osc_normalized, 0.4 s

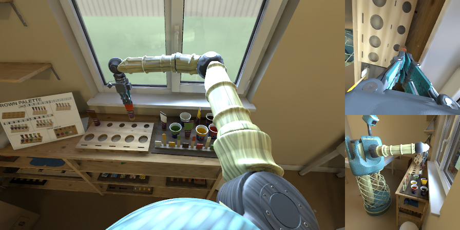R 855 -230 233, -1 0 -100, 76 -65 -1, 3. Base. Head -37 42. Camera 118 -51 742, 60 -44 -67, -60 -80 0

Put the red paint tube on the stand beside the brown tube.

[0.283, 0.497, 0.018, 0.004, 0.002, 0.028, 1.00, 0.000, 0.000, 0.000, 0.000, 0.000]
